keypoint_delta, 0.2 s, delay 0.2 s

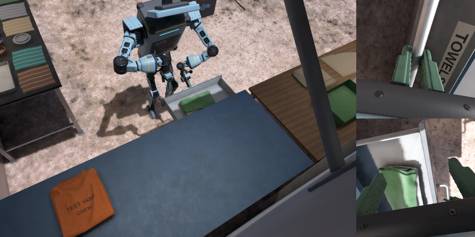R -7 1389 1253, 9 98 -15, -50 18 85, 90. L 205 1611 1421, 44 53 -73, 27 -85 -45, 14. Base. Camera 2323, 5 83 56, 100 -6 0

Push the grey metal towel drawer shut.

R500500499500501501500500501 L509500486497512506504488493 B500500500
